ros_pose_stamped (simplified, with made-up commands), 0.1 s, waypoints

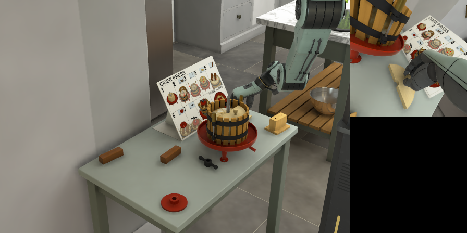R 520 -342 39, 13 11 -99, 75 64 17, 7, tips 20 45 148, 30 72 150, 8 70 150, -13 49 73. Base. Camera -402 1254 1072, 55 -68 -49, -78 -62 -2
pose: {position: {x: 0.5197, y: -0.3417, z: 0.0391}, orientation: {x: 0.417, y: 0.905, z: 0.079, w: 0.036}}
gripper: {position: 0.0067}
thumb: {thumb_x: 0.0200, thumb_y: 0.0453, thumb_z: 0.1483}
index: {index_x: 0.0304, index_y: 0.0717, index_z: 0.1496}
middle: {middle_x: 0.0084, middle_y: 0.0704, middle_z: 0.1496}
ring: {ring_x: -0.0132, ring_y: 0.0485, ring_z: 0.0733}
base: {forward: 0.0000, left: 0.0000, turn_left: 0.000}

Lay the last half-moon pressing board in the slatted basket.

pose: {position: {x: 0.5194, y: -0.3457, z: 0.0560}, orientation: {x: 0.419, y: 0.904, z: 0.079, w: 0.036}}
gripper: {position: 0.0000}
thumb: {thumb_x: 0.0200, thumb_y: 0.0521, thumb_z: 0.1464}
index: {index_x: 0.0301, index_y: 0.0686, index_z: 0.1482}
middle: {middle_x: 0.0082, middle_y: 0.0660, middle_z: 0.1479}
ring: {ring_x: -0.0132, ring_y: 0.0490, ring_z: 0.0706}
base: {forward: -0.0001, left: 0.0000, turn_left: 0.000}
